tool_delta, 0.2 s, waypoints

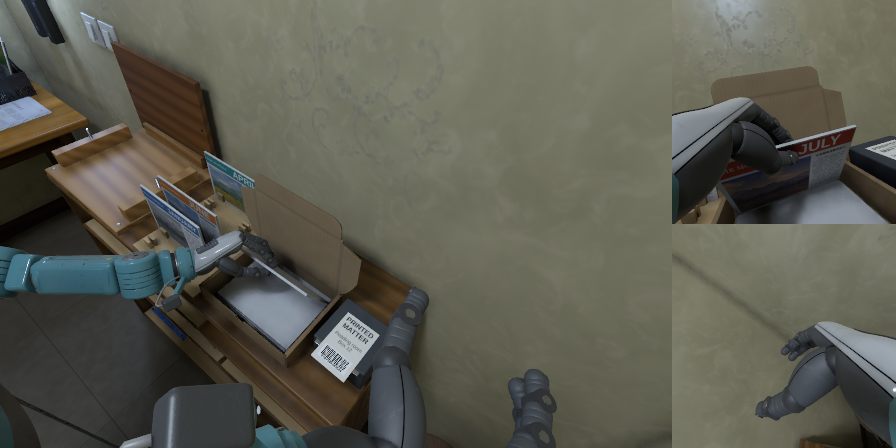R 106 225 103, 50 10 86, 81 28 -51, 77, tips 15 0 124, 21 92 126, 4 93 125. L -103 565 417, 78 62 3, -44 59 -68, 3, tips 15 -36 124, 21 -55 126, 4 -54 125. Base. Camera 700, 4 72 69, 100 -6 0

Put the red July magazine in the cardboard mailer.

R500500499500500500465t500519500i500482500m500480500 L486548509479498493521t500512500i500489500m500489500 B500500500
